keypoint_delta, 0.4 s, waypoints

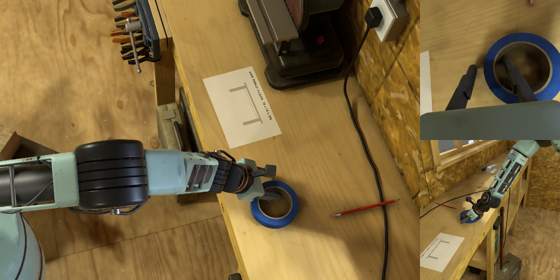R 207 1316 556, 69 70 17, 24 0 -97, 50. Camera 1327, 4 89 46, 100 -4 0

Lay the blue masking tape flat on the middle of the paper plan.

R499501500510499461492499538
